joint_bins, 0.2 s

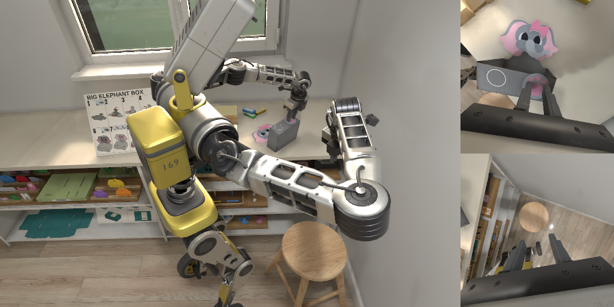R joints 132 73 -121 127 -85 83 52, 373 -289 318, 21 0 -98, 0 -100 0, 46. L joints 82 9 -102 38 -93 83 131, 591 165 135, -3 19 -98, 99 17 0, 22. Torso joints 438. Base. Camera -195 -650 923, 36 65 -67, 85 -52 -5

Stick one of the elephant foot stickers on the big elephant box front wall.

128 127 128 127 128 128 128 108 124 126 128 122 128 125 125 51 128 128 128 128
